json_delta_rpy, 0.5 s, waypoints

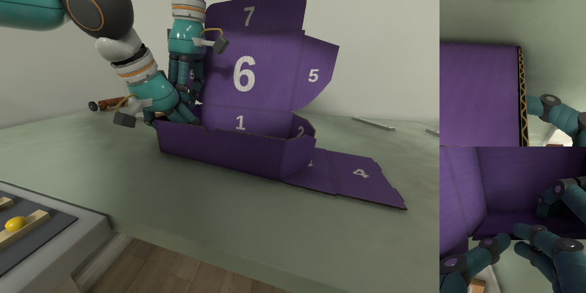R 548 177 886, 9 12 -99, -97 22 -6, 2, tips 0 -11 145, 12 8 147, -12 9 147. L 504 190 815, 46 -11 -88, 22 98 0, 8, tips 0 13 127, 12 -12 130, -12 -12 129. Base. Head 13 25. Camera 186 20 953, 88 20 -42, 23 -97 0

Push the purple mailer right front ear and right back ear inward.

{"right": {"position": {"x": -11.1, "y": -21.7, "z": 34.6}, "rotation": {"roll": 2.7, "pitch": -0.1, "yaw": 0.2}, "grip": 0.01, "thumb": {"thumb_x": 0.0, "thumb_y": 0.7, "thumb_z": 0.7}, "index": {"index_x": 0.0, "index_y": -0.3, "index_z": -0.1}, "middle": {"middle_x": 0.0, "middle_y": -0.3, "middle_z": -0.1}}, "left": {"position": {"x": 1.0, "y": 0.7, "z": -0.9}, "rotation": {"roll": 0.0, "pitch": 0.0, "yaw": 0.1}, "grip": 0.28, "thumb": {"thumb_x": 0.0, "thumb_y": 13.4, "thumb_z": 2.0}, "index": {"index_x": 0.0, "index_y": -13.7, "index_z": 0.5}, "middle": {"middle_x": 0.0, "middle_y": -13.7, "middle_z": 0.5}}, "base": {"forward": 0.0, "left": -0.1, "turn_left": 0.0}}
